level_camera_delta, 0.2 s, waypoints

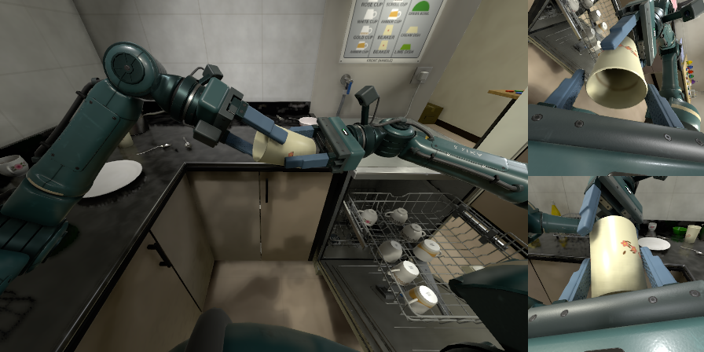R 43 156 297, -99 3 -13, -14 -23 96, 67. L 3 145 285, 85 53 2, 43 -66 -62, 85. Base. Head -14 37. Camera 1226, 0 60 80, 100 0 0

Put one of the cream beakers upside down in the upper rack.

R500500500500500500496 L500500500500500500508 B500500500 E501500
